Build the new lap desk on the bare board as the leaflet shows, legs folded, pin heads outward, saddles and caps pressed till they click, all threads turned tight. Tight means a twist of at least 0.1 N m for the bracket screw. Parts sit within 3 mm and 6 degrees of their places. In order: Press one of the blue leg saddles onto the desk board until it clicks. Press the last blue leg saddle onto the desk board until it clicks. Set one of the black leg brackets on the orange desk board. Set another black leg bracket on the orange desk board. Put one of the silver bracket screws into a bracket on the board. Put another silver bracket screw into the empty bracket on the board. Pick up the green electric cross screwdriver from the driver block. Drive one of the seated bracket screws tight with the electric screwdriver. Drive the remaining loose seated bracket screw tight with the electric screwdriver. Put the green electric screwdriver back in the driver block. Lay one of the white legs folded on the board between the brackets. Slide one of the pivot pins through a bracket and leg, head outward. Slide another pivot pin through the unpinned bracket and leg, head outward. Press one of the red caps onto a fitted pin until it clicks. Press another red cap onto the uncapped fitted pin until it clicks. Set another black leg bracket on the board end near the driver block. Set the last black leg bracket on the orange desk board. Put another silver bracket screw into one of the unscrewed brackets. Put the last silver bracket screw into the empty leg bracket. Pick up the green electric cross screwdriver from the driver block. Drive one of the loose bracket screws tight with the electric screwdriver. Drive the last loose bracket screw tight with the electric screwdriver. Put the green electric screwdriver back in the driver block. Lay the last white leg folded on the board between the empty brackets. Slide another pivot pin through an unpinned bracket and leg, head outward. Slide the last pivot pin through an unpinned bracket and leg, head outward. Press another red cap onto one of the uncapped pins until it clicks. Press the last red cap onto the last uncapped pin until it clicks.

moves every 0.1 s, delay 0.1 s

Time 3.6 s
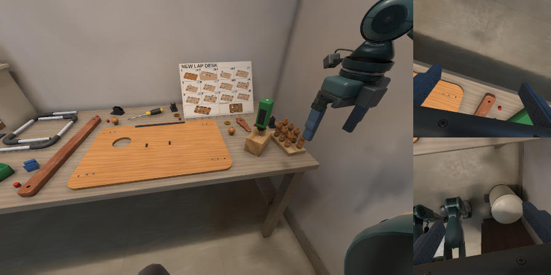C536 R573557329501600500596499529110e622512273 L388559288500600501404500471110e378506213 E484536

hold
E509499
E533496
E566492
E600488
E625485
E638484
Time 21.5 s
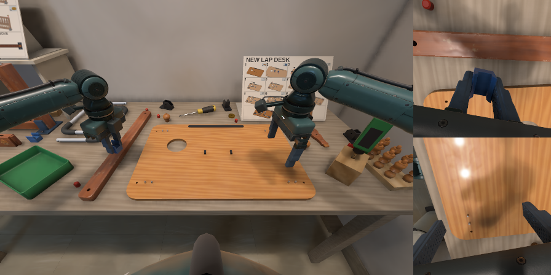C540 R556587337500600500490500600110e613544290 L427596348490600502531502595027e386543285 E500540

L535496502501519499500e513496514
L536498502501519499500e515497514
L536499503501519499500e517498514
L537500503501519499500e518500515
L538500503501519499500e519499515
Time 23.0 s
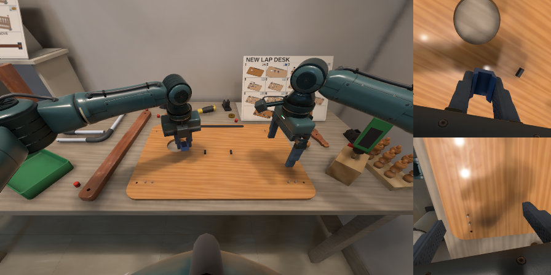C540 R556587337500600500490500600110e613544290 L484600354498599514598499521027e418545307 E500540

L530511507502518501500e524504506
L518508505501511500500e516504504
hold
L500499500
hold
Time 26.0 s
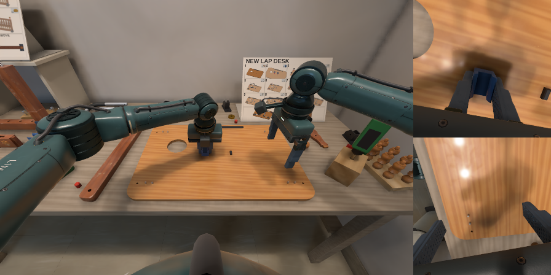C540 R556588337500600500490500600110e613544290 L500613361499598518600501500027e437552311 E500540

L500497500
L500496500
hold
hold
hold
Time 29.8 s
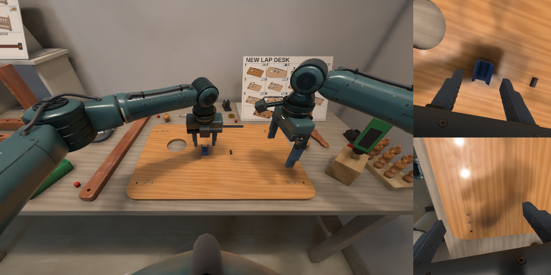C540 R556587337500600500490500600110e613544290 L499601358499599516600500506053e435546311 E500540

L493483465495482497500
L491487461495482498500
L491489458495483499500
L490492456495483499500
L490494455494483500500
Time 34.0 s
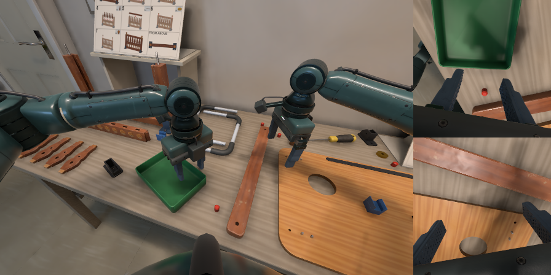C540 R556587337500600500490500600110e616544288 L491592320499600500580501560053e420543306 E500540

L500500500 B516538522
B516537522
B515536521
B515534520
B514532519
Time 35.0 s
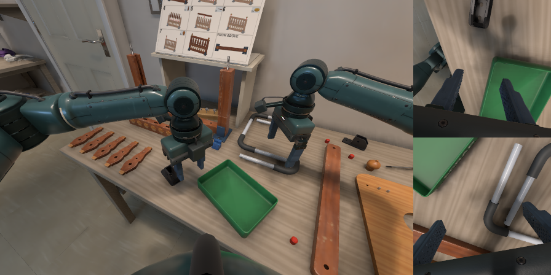C540 R556587337500600500490500600110e615544289 L491592320500600500580500560053e419543306 E500540

B508519511
B507517510
B506514508
B505511506
B504508505
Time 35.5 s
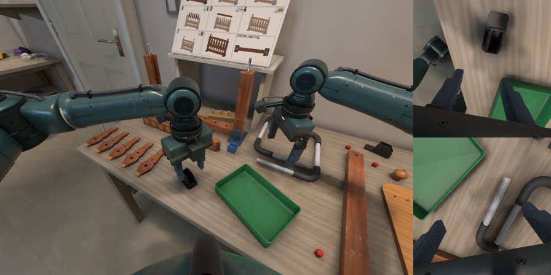C540 R556587337500600500490500600110e614544289 L491592320500600500580500560053e418543306 E500540

B503505503
hold
hold
hold
hold
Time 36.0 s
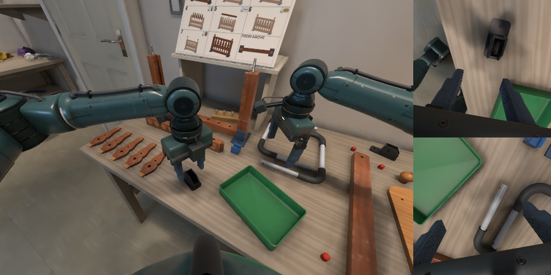C540 R556587337500600500490500600110e613544290 L491592320499600500580501560053e417543307 E500540

R497501502500508500494
R495502505499516500490
R494502506499520500500
R494502506499520500497
R493502507500520500500
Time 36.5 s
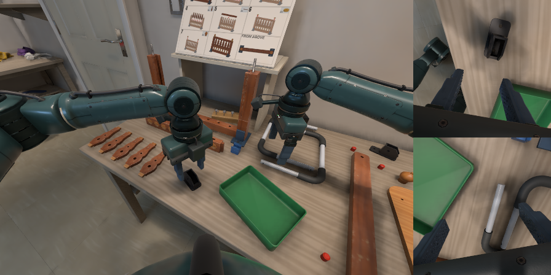C540 R554588339500600499512501599097e611545292 L491592320499600500580501560053e417543306 E500540

R492503508499520500497
R492503507499520500500
R492503507499520500497
R492503508500520500500
R492503508500519499494
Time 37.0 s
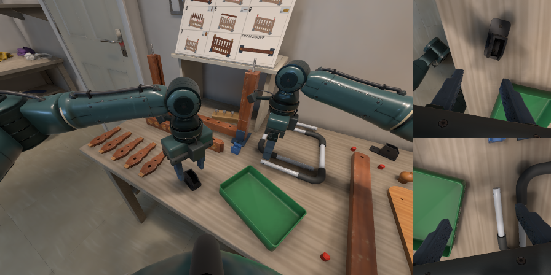C540 R550589343499600498547503588091e607545295 L491592320499600500580501560053e417542307 E500540

R491503508500519499500e492498506
R491504508499520500496
R491503509499520500500
R492503509500519500497
R491503509500519499500
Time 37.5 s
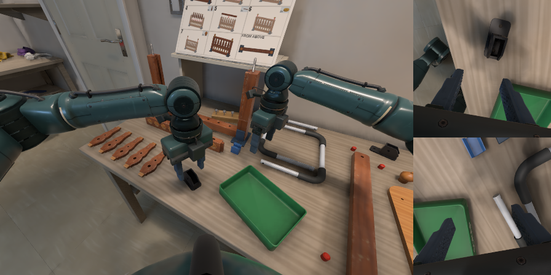C540 R545591347499600497575503566078e602545299 L491592320499600500580501560053e417542307 E500540

R492504509500520499497
R491504508500520499500
R492503508500520500497
R492503508500520500500
R492503508500520499493
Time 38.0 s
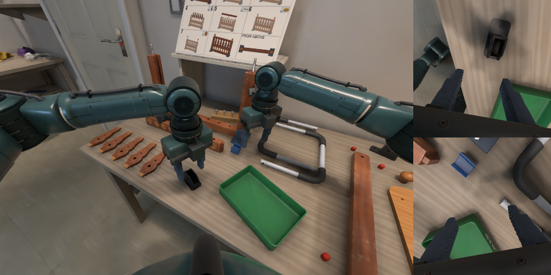C540 R541593351499600497594502535072e596546302 L491592320499600500580501560053e417542307 E500540

R492503508500519499500e490499505
R493503508500519499500e490499505
R493504508501520500500e491498505
R493504508501520500500
R493503508500520499500
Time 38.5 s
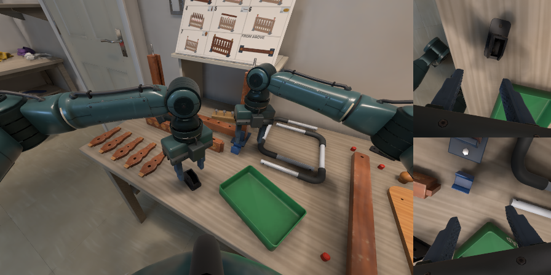C540 R537595356499600497600501499065e591546305 L491592320499600500580501560053e417542307 E500540

R493504508500519499500
R493505508501519499500
R494506508501520500500
R494506507501520500500
R494507508501520500500
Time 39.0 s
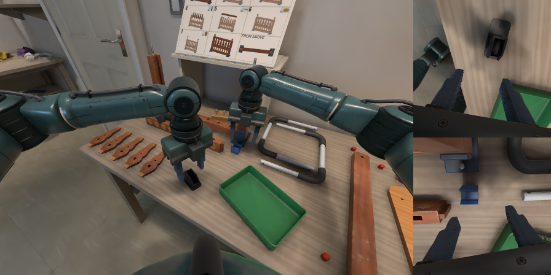C540 R534597360499600498593500464065e586547307 L491592320499600500580501560053e417542307 E500540

R493507508501519499500
R493508508501519499500
R493510508501520500500
R493511508501519500500
R495508506501512500500
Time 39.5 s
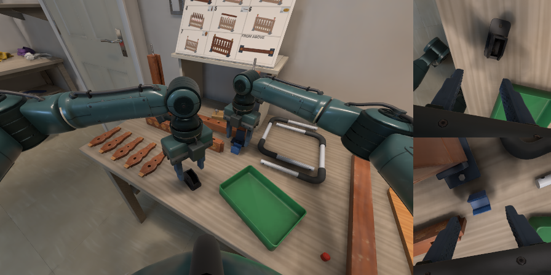C540 R530602364500600499574500433065e581550309 L491592320499600500580501560053e417542307 E500540

hold
hold
hold
R503510500
R505520500500501500500e504505498
R506524500e503508498
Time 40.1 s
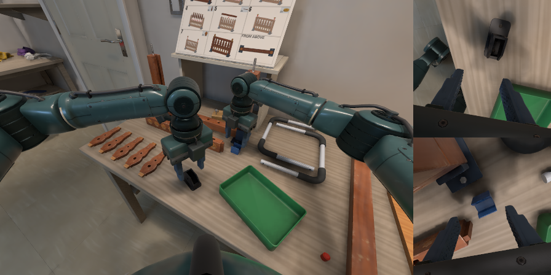C540 R530604365500600500570500428065e579552309 L491592320499600500580501560053e417542307 E500540

R504520501e502507498
R501517500e499509499
R500514500e499507499
R500507500
hold
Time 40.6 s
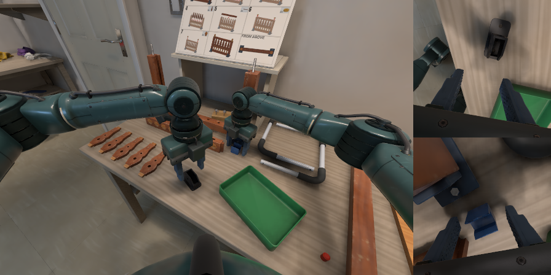C540 R531615365500600500569500428065e579556308 L491592320499600500580501560053e417543306 E500540

R500500500
hold
R500500500500500500460
R500500500500500500460
R500500500500500500460
R500500500500500500460
R500500500500500500460
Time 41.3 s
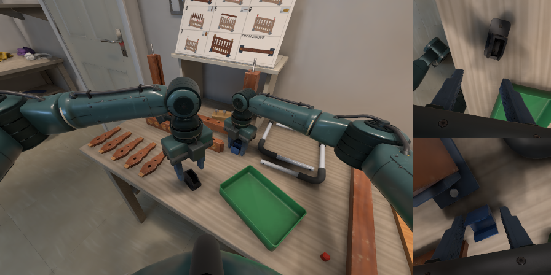C540 R531615365500600500569500428046e579556308 L491592320499600500580501560053e417542307 E500540

R500500500500500500463
hold
hold
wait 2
R500490500 L497508511
R501481498501501500500 L495517522500500500503
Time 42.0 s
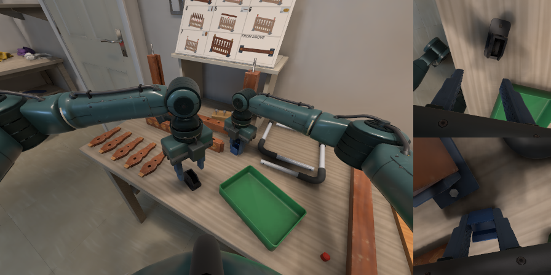C540 R531615365500600500569500428031e579556308 L491592320499600500580500560053e417543307 E500540

R509475491502507500500 L494523525
R519475483502513500500 L496524521500500499500
R527477482502517500500 L498516513
R530481485501518500500 L499506505
R534487489500517500500 L500500501501500500500
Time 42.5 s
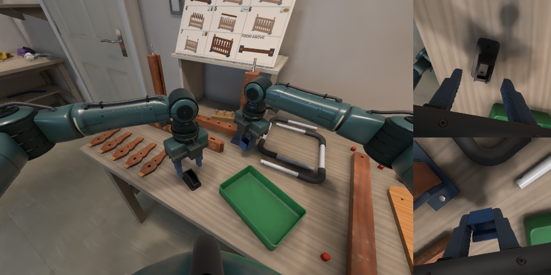C540 R540603359501600504554503416031e590552305 L489602330500600499580500560056e417548306 E500540

R537491494500517501500e527495485
R540495498500517501500e525495485
R541498502499518501500e521497486
R541500505499518500500e516500488
R541501507498517500500e512499491
